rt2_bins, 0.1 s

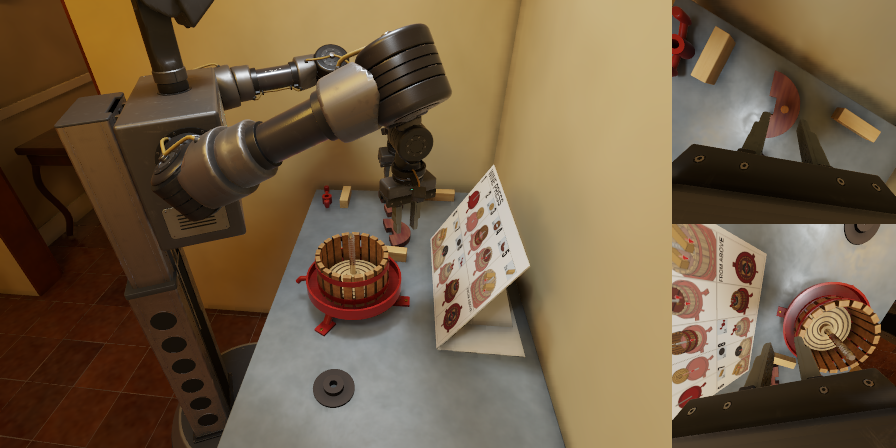R 478 -214 256, 0 2 -100, -100 -5 0, 30. L 632 234 126, 4 32 -95, 99 -12 0, 38. Base. Camera 164 -901 783, 18 80 -57, 96 -26 -7

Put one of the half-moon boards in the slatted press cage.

0 128 127 128 128 128 128 186 129 129 121 129 128 132 166 128 128 128
